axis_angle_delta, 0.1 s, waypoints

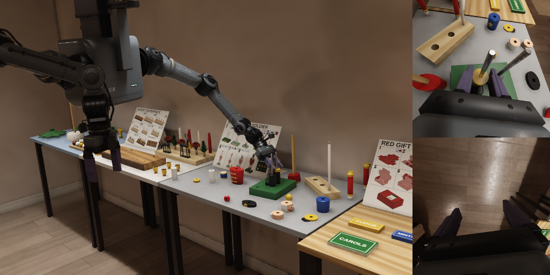R 349 -417 1160, 0 0 -100, 0 100 0, 94. L 532 530 896, 69 -32 -64, -42 -91 0, 36. Base. Camera 1230 -1268 1532, -50 83 -23, 86 50 -7

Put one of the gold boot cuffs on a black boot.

right position: 0.0 0.0 0.0
left position: 0.0 0.0 -0.3; rotation: 0.53 0.21 0.82 0.1; gripper: 0.0
base: 0.0 0.0 0.0
